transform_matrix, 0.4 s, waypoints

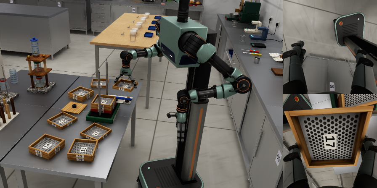R 303 -349 197, 0 0 -100, 81 -59 0, 126, tips 0 -82 141, 12 83 141, -12 83 141. L 123 281 162, 0 0 -100, -27 -96 0, 126, tips 0 75 145, 12 -74 147, -12 -74 147. Base. Camera 745 1489 1085, -27 -85 -45, -96 28 4
right matrix: 0.588 0.809 0.000 0.303 0.809 -0.588 -0.002 -0.349 -0.002 0.001 -1.000 0.197; gripper: 0.126; thumb: 0.000 -0.082 0.141; index: 0.012 0.083 0.141; middle: -0.012 0.083 0.141
left matrix: 0.962 -0.272 0.000 0.123 -0.272 -0.962 0.001 0.281 -0.001 -0.001 -1.000 0.162; gripper: 0.126; thumb: 0.000 0.075 0.145; index: 0.012 -0.074 0.147; middle: -0.012 -0.074 0.147
base: 0.000 0.000 0.000

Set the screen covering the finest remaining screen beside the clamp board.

right matrix: 0.555 0.832 -0.002 0.292 0.832 -0.555 -0.002 -0.410 -0.003 0.000 -1.000 0.164; thumb: 0.000 -0.053 0.150; index: 0.012 0.058 0.149; middle: -0.012 0.058 0.149
left matrix: 0.962 -0.272 0.000 0.123 -0.272 -0.962 0.003 0.281 -0.001 -0.003 -1.000 0.163
